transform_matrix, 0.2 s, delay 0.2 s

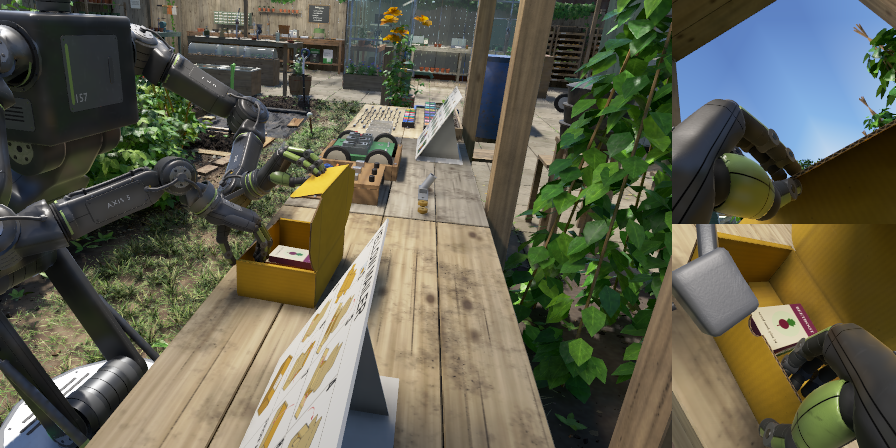R 463 -68 61, 9 7 -99, 80 58 11, 34, tips 15 22 124, 21 72 125, 4 71 125, -12 72 122, -28 74 109. L 570 49 215, 99 -12 -11, -11 1 -99, 0, tips 14 -38 124, 21 -52 125, 4 -54 125, -13 -53 123, -27 -49 109. Base. Camera 865 -929 514, -23 90 -37, 96 26 5
right matrix: -0.587 0.804 0.090 0.463 0.809 0.584 0.066 -0.068 0.000 0.111 -0.994 0.061; gripper: 0.034; thumb: 0.015 0.022 0.124; index: 0.021 0.072 0.125; middle: 0.004 0.071 0.125; ring: -0.012 0.072 0.122; little: -0.028 0.074 0.109
left matrix: -0.116 -0.110 0.987 0.570 -0.993 0.007 -0.116 0.049 0.006 -0.994 -0.110 0.215; gripper: 0.000; thumb: 0.014 -0.038 0.124; index: 0.021 -0.052 0.125; middle: 0.004 -0.054 0.125; ring: -0.013 -0.053 0.123; little: -0.027 -0.049 0.109
base: 0.000 0.000 0.000

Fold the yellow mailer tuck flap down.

right matrix: -0.587 0.804 0.088 0.464 0.809 0.584 0.065 -0.068 0.000 0.109 -0.994 0.060; thumb: 0.015 0.022 0.123; index: 0.021 0.071 0.125
left matrix: -0.119 -0.067 0.991 0.574 -0.993 -0.006 -0.119 0.050 0.013 -0.998 -0.065 0.202; thumb: 0.017 -0.059 0.116; index: 0.020 -0.042 0.121; middle: 0.004 -0.048 0.123; ring: -0.012 -0.045 0.119; little: -0.027 -0.048 0.109
